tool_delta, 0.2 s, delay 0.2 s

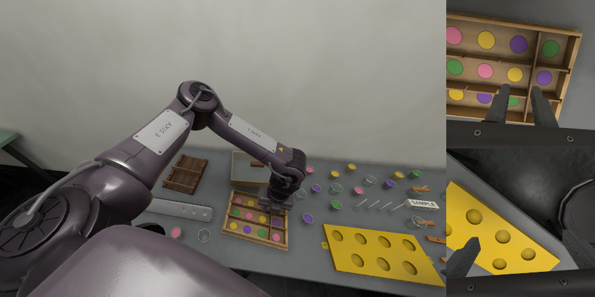R 561 552 17, 0 100 0, -80 0 -59, 110. L 177 619 258, 1 100 1, 98 0 -21, 28. Base. Head 32 46. Camera 1567, 0 72 69, 100 0 0

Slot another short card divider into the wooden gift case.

R499500500500500500500 L528424487501500474500 B500500500
